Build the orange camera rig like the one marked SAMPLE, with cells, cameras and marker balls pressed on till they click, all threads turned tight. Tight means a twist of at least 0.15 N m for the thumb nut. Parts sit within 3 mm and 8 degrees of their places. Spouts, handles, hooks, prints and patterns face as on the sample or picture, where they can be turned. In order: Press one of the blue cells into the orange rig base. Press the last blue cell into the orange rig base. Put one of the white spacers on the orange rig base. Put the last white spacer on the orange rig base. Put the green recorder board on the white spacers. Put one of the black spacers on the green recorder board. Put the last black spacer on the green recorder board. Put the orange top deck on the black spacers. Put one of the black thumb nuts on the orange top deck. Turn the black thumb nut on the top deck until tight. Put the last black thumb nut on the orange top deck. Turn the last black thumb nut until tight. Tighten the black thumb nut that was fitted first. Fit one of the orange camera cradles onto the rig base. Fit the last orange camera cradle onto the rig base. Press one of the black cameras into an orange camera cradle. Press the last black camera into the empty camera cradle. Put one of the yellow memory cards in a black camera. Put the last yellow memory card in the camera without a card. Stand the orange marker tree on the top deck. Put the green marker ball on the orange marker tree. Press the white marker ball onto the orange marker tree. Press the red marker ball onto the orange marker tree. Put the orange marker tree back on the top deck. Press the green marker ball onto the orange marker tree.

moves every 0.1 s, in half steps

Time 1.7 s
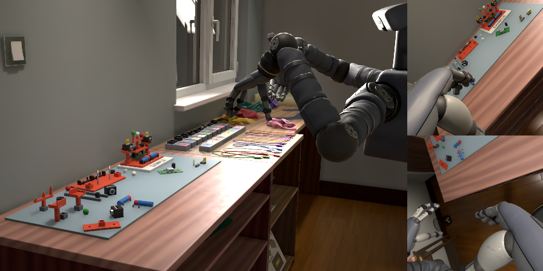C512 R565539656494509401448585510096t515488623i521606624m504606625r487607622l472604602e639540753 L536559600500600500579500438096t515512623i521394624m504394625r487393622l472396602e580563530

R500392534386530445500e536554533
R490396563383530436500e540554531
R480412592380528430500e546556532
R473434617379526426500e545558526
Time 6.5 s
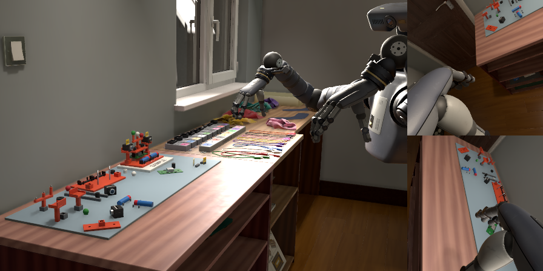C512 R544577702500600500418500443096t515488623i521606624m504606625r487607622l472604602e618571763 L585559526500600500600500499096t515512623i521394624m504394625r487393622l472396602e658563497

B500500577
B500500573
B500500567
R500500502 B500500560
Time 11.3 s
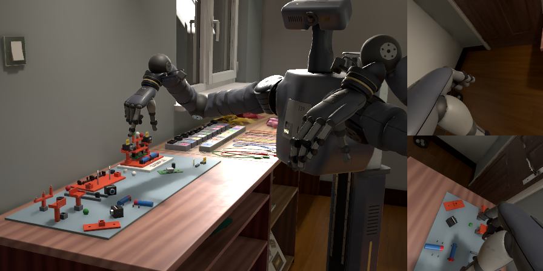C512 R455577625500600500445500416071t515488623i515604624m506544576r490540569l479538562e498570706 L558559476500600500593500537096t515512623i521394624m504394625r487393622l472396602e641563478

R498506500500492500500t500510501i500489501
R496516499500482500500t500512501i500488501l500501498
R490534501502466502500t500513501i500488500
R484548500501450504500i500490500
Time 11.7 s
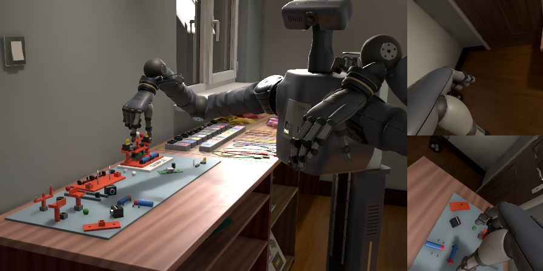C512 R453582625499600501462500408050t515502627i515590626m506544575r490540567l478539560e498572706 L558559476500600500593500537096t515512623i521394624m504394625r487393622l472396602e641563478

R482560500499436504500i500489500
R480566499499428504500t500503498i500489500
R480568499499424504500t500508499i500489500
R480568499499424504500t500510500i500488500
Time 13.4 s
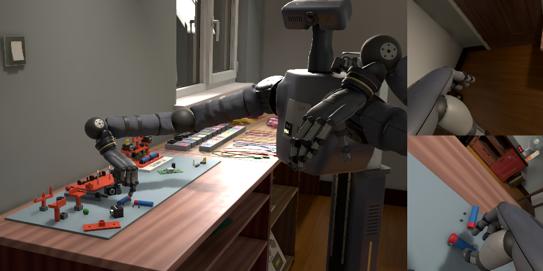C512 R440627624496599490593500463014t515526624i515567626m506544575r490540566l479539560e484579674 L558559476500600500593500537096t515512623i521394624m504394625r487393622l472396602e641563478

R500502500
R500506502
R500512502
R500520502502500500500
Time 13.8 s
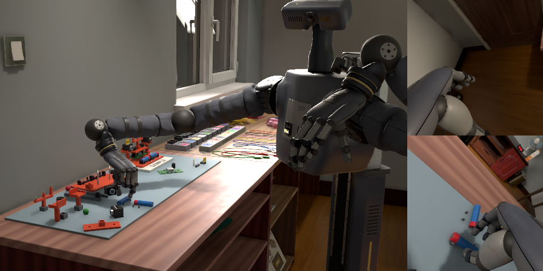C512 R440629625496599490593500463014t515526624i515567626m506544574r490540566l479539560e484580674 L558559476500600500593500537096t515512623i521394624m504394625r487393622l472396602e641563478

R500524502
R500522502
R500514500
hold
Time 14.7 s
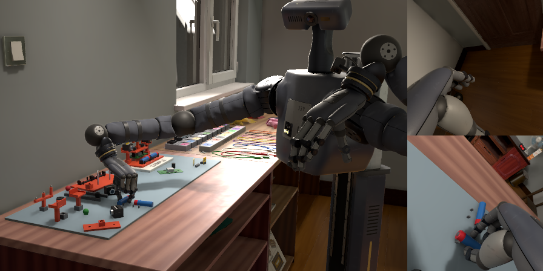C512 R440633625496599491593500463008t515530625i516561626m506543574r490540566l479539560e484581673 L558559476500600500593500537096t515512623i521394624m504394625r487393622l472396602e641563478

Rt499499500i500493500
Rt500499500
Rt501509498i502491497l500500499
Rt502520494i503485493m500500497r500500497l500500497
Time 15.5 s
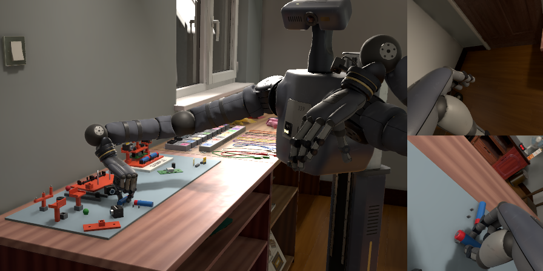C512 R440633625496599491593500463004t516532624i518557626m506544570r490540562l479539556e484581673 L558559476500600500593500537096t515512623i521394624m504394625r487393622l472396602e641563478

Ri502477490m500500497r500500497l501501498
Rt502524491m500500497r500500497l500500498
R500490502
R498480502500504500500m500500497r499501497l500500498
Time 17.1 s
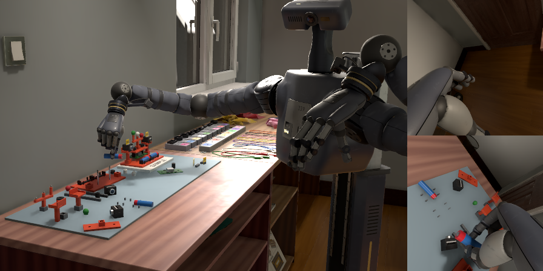C512 R426602650489599502486501401004t515532624i516557626m506545563r490542556l478542551e500570708 L558559476500600500593500537096t515512623i521394624m504394625r487393622l472396602e641563478

R471478549500576500500
R471496549500578500500
R471516549500578500500
R471532551500576502500
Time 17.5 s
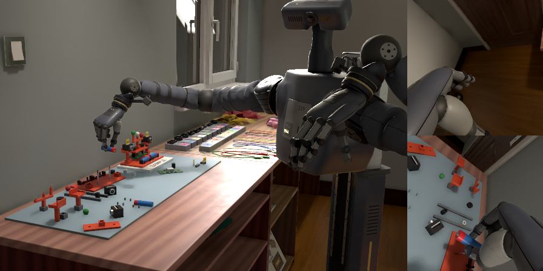C512 R420600661492599507435500424004t515532624i516557626m506545563r490542556l478542551e505566715 L558559476500600500593500537096t515512623i521394624m504394625r487393622l472396602e641563478

R471540549500576502500
R471540549500578500500
R471538549500578500500
R471540549500578500500
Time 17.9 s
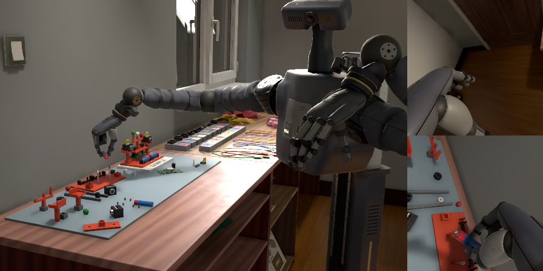C512 R414608672497599510404500471004t515532624i516557626m506545563r490542556l478542551e507567716 L558559476500600500593500537096t515512623i521394624m504394625r487393622l472396602e641563478

R471540551502578500500
R471540551502576500500
R474542545502570500500
R477546539500562500500
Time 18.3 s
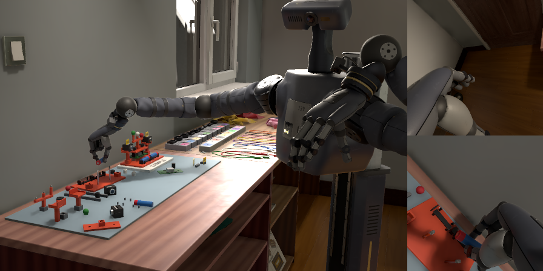C512 R409616681502599511402500519004t515532624i516557626m506545563r490542556l478542551e502572710 L558559476500600500593500537096t515512623i521394624m504394625r487393622l472396602e641563478

R484546528500546498500
R492542517502528498500
R497528508502512500500
R500512502500504500500
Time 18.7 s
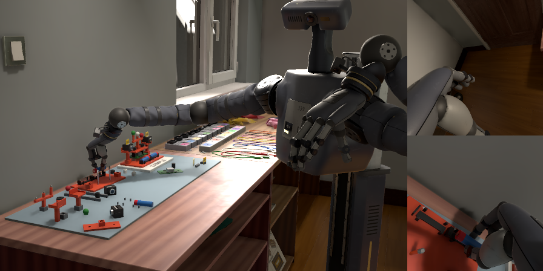C512 R406626687505599510411500546004t515532624i516557626m506545563r490542556l478542551e499577705 L558559476500600500593500537096t515512623i521394624m504394625r487393622l472396602e641563478

hold
hold
R498498500
R496498499t504523492r499501500
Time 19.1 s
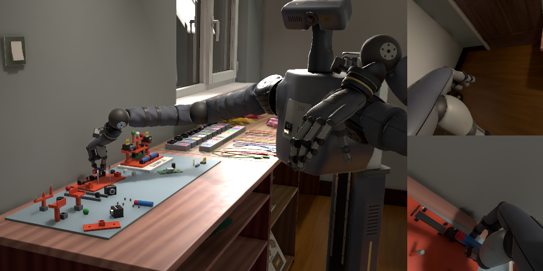C512 R406626687506599510412500547004t515532624i516557626m506545563r490542556l478542551e499577705 L558559476500600500593500537096t515512623i521394624m504394625r487393622l472396602e641563478

R494498499
R494498497
hold
hold
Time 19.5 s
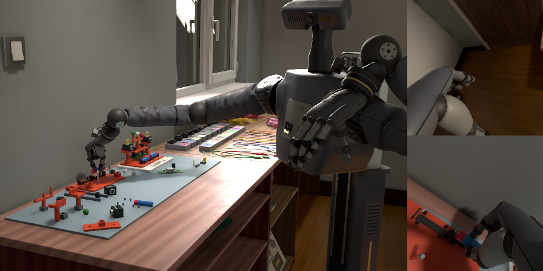C512 R405625686506599510412500547004t516532624i516557626m506545563r489543556l478542551e498577704 L558559476500600500593500537096t515512623i521394624m504394625r487393622l472396602e641563478

R500500502
hold
hold
R500500500502498500500
R500504500502494500500
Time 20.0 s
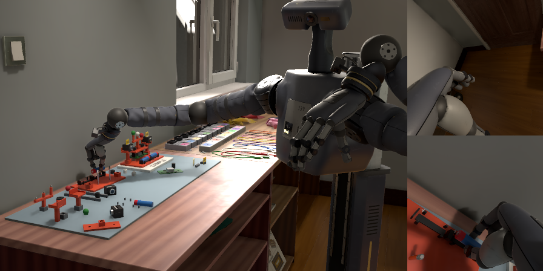C512 R405625687505599510411500546004t516532624i516557626m506545563r489543556l478542551e498577704 L558559476500600500593500537096t515512623i521394624m504394625r487393622l472396602e641563478

R502506502
R502508502
R500510500
R500510498e500494502
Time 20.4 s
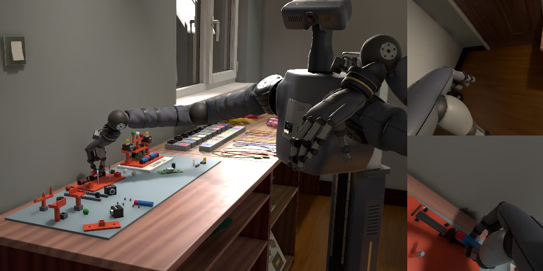C512 R405627687505599511410500545004t516532624i516557626m506545563r489543556l478542551e499577704 L558559476500600500593500537096t515512623i521394624m504394625r487393622l472396602e641563478

R500510500e500496502
R500508502
R500510500
R500512500
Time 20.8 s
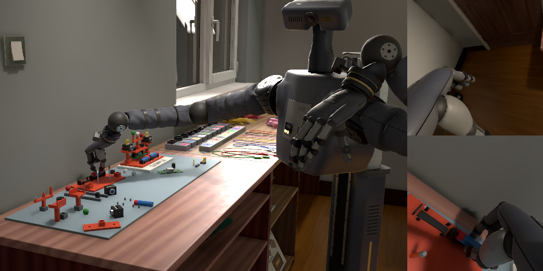C512 R405628687505599511411499545004t516532624i516557626m506545563r489543556l478542551e498577704 L558559476500600500593500537096t515512623i521394624m504394625r487393622l472396602e641563478

R500516500
R502518500
R502522500
R500524500
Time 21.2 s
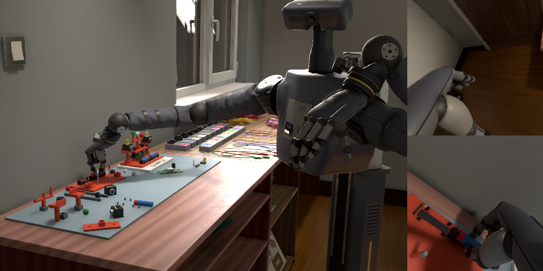C512 R405630687504599511411499545004t516532624i516557626m506545563r489543556l478542551e498577704 L558559476500600500593500537096t515512623i521394624m504394625r487393622l472396602e641563478

hold
hold
hold
R500508500t502518494i503483493
R500500500500500500500t501506498i501494498
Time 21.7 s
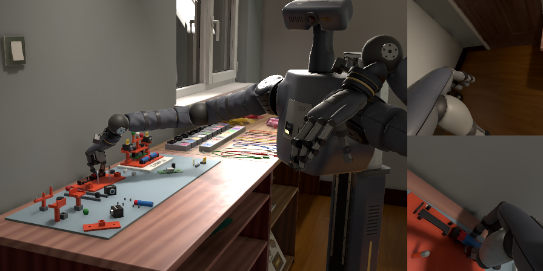C512 R405630687505599511411499545004t516532624i517557626m506545563r489543556l478542551e498578704 L558559476500600500593500537096t515512623i521394624m504394625r487393622l472396602e641563478

R500500500t500499500i500501500
Rt500498500i499502500
Rt500497500i499503500
R500498500t500496500i499504500
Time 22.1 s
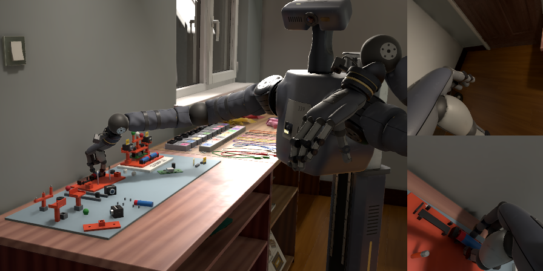C512 R405630687504599511411499545008t516529624i516560626m506545563r489543556l478542551e499578704 L558559476500600500593500537096t515512623i521394624m504394625r487393622l472396602e641563478

R502488498t500496500i499507500m500500502r500498503l500498504
R505472495500498500500t499499500i499505500m500499507r501497504l500499503
R512446487500494500500t499501500m500499505r500498506l501498506
R519422476498490502500m500497505l501500503
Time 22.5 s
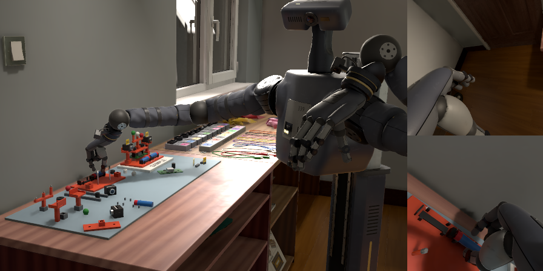C512 R405626686504599511410499544014t515526624i515566626m506544567r490541559l478540554e499576705 L558559476500600500593500537096t515512623i521394624m504394625r487393622l472396602e641563478

R526402467498486502500m500499504r500500503l500500503
R533390460498484500500r500500502l500500502
R536386458498484500500m500500502r500500502
R534390458498484500500m500501502r500500502e497464508
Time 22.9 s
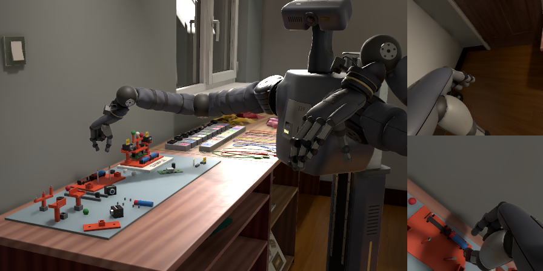C512 R412602677502599510406498533012t515527624i515566626m506542572r490540564l478540558e501569710 L558559476500600500593500537096t515512623i521394624m504394625r487393622l472396602e641563478

R531406464498486500500r500500502l501500501
R524426473498488500500
R514458484m500501501
Rl500499501
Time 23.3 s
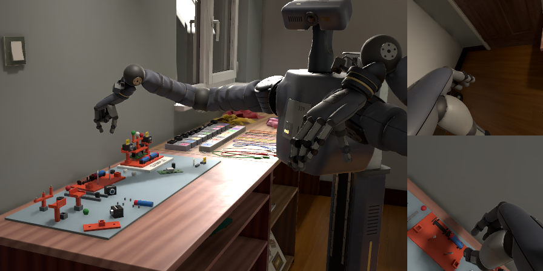C512 R417586672500600509403498525012t515527624i515566626m507543573r490540566l479540559e500565710 L558559476500600500593500537096t515512623i521394624m504394625r487393622l472396602e641563478

hold
hold
hold
B500500495
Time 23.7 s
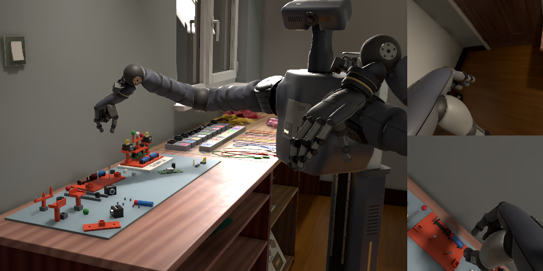C512 R417586671501600509403499525013t515527624i515566626m507544574r490540566l478539560e500565710 L558559476500600500593500537096t515512623i521394624m504394625r487393622l472396602e641563478

B500500487
B500500476
R499500504 B500500467
L498500502 B500500458
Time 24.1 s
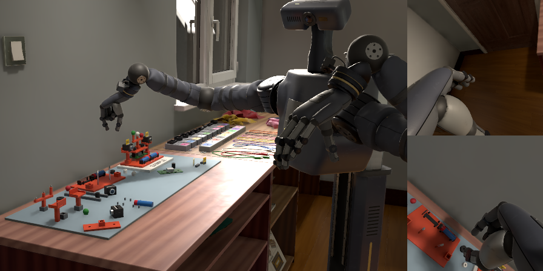C512 R421586682502600509405499531013t515527624i515566626m507544574r490540566l478539560e506565716 L550559479500600500595500531096t515512623i521394624m504394625r487393622l472396602e633563476

L498500502 B500500450
R502500502 B500500443
B500500436
L500498502 B500500430
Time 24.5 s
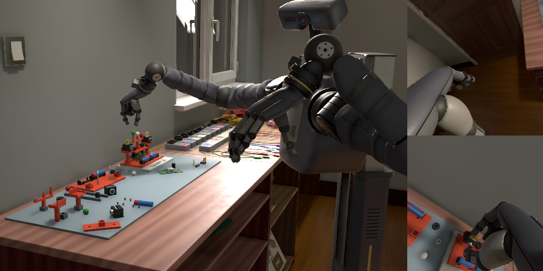C512 R436586710503600509411499546013t515527624i515566626m507544574r490540566l478539560e525564729 L529559488500600500599500515096t515512623i521394624m504394625r487393622l472396602e611563471

R500500502 B500500426
B500500422
L500500500 B500500419
R502500500 B500500417
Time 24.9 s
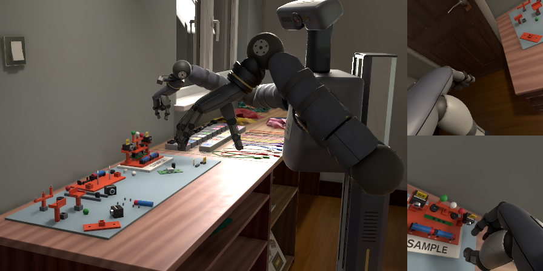C512 R464586744505600508424499565013t515527624i515566626m507544574r490540566l478539560e555564742 L503559507500600500600500492096t515512623i521394624m504394625r487393622l472396602e579563471

B500500417
B500500418
B500500420
B500500423
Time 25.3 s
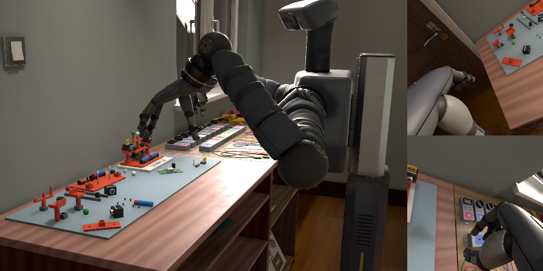C512 R501586772506600506442499581013t515527624i515566626m507544574r490540566l478539560e589564748 L482559532500600500595500468096t515512623i521394624m504394625r487393622l472396602e546562480

B500500427
B500500432
B500500439
B500500446
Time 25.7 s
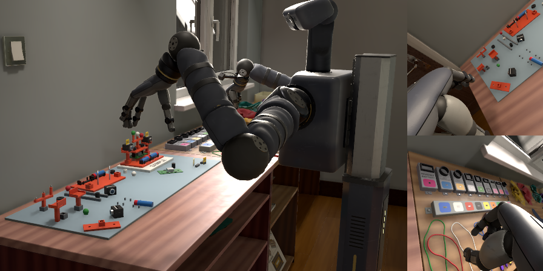C512 R536586788507600505460499592013t515527624i515566626m507544574r490540566l478539560e617564746 L469559557500600500586500450096t515512623i521394624m504394625r487393622l472396602e521562492

R498500498 L500500498 B500500454
B500500462
L500500498 B500500471
R498498500 L500500498 B500500480
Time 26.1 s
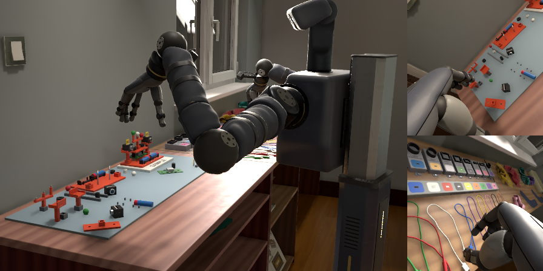C512 R558586794508600504471499596013t515527624i515566626m507544574r490540566l478539560e633564743 L464559572500600500580500440096t515512623i521394624m504394625r487393622l472396602e508563502

B500500490
R496498499 L501500496
hold
hold
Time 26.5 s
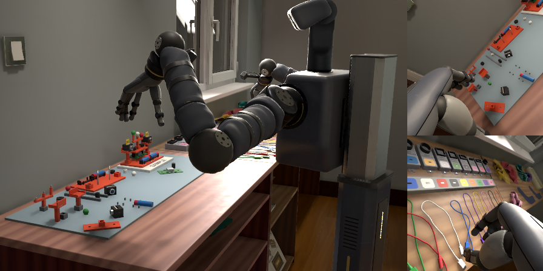C512 R560586794508600504473499596013t515527624i515566626m507544574r490540566l478539560e635565742 L463559574500600500579500438096t515512623i521394624m504394625r487393622l472396602e507563503

hold
hold
R500500500 Lm500502500
Li498500500m500519499r500511501l500502501
Li496500500m500544485r500542494l502524507
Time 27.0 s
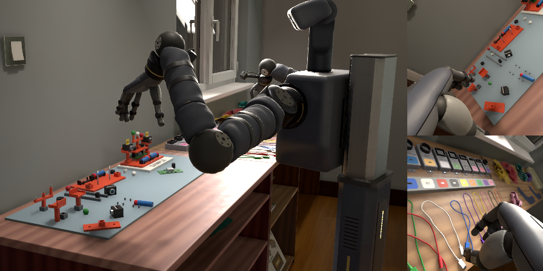C512 R560586794508600504473499596013t515527624i515566626m507544574r490540566l478539560e635565742 L463559574500600500579500438096t515512623i521394624m504395625r487393622l472396602e507563503

Li495500500m501556462r502564467l506554496
Lm502542456r503552448l507562468
Li498500500m502519468r502525456l504538454
Lm501504487l502512463
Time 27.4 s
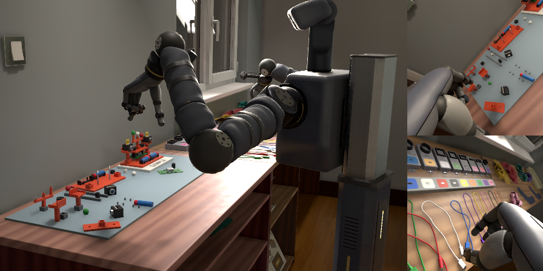C512 R560586794508600504473499596013t515527624i515566626m507544574r490540566l478539560e635565742 L463559574500600500579500438071t515512623i516396624m506456582r490460575l478462577e507563503

Lm501501494r500500495l500499483
Lt500499500i500501500m500500495r500499495l501500494
L499508508500506500500t500491501i500509501
L497522520500514500500t500487501i500512501
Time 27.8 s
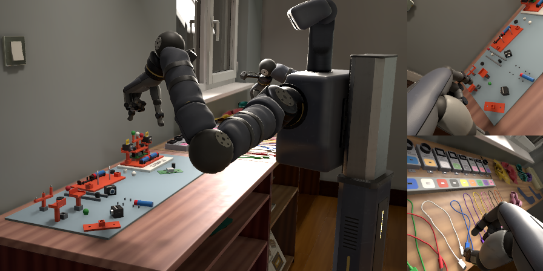C512 R560586794508600504473499596013t515527624i515566626m507544574r490540566l478539560e635565742 L463559574500600500579500438070t515511623i516396624m506457575r490460568l479461560e507563503

L497544540500530500500t500485501i500515501
L494568562500546500500t500487500i500514500
L492586578500558500500t500487500i500513500
L490596590502566500500t500486500i500512500e472488516
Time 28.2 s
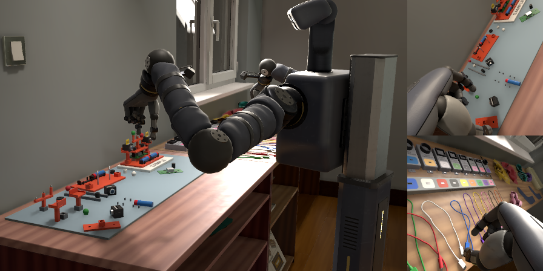C512 R560586794508600504473499596013t515527624i515566626m507544574r490540566l478539560e635565742 L462573586500600499555499417041t515492624i516416625m506456574r490460567l479461560e506562504

L490602593502570500500t500487500i500512500e456476525
L490604595502572500500t500490500i500512500
L492604592502568500500t500491500i500510500
L493602588502564500500t500492500i500504500e422414573
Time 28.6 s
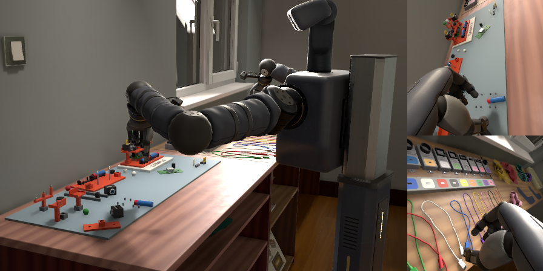C512 R560586794508600504473499596013t515527624i515566626m507544574r490540566l478539560e635565743 L460594606501600499507499400020t515478624i516430625m506457574r490460567l479461560e494553512

L493598572502554502500t500498500i499503500e427414579
L491592551502540502500i499500500e439430581
L494588529502524502500t500494498i500509498m500500499r500500498l500500499e457456565
L496584512t500498500i500501500m500500501r500500499l500499500e469480550
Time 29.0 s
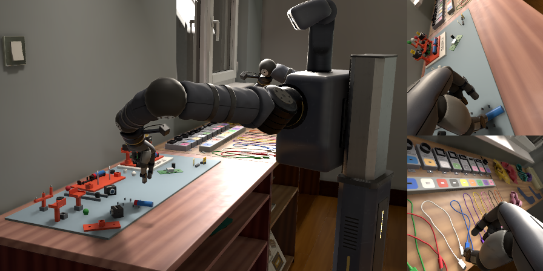C512 R560586794508600504473499596013t515527624i515566626m507544574r490540566l478539560e635565742 L459612617501600499478499403016t515476624i515432625m506457574r490460567l479461560e480538528

L500572502t500492498i501507498m500500499r500500499l500500499
L500558498t500503501i500497501m500500501r500500501l500500501
L500538500t500501501e490504515
Lt500503501i499496501
